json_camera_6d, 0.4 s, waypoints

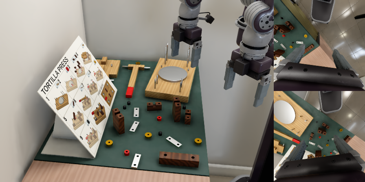R 171 -120 1053, 1 83 56, 57 46 -69, 94. L 303 5 836, 1 83 56, 56 46 -69, 94. Base. Camera 1602, -1 -83 -56
{"right": {"position": [0.171, -0.120, 1.053], "rotation": [0.825, -0.322, 0.465, 0.565, 0.456, -0.688], "gripper": 0.094}, "left": {"position": [0.303, 0.005, 0.836], "rotation": [0.825, -0.320, 0.466, 0.565, 0.457, -0.687], "gripper": 0.094}, "base": [0.000, 0.000, 0.000]}

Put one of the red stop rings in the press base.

{"right": {"position": [0.171, -0.120, 1.053], "rotation": [0.825, -0.321, 0.465, 0.565, 0.456, -0.688], "gripper": 0.094}, "left": {"position": [0.302, 0.005, 0.836], "rotation": [0.825, -0.320, 0.466, 0.565, 0.457, -0.687], "gripper": 0.094}, "base": [-0.013, -0.030, 0.171]}
